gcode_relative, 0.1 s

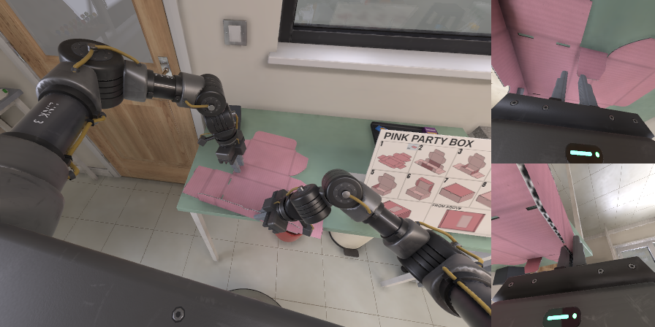R 397 47 900, 6 58 -81, -100 10 -1, 3. L 544 153 933, -1 -25 -97, 100 -9 1, 22. Base. Camera 122 17 1532, 58 15 -80, 25 -97 0

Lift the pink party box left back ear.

T1 G91 G1 X0.0 Y0.0 Z0.0 A0.0 B0.0 C0.0 S0.0
T2 G91 G1 X-20.4 Y18.7 Z5.0 A-2.3 B0.1 C0.0 S54.7
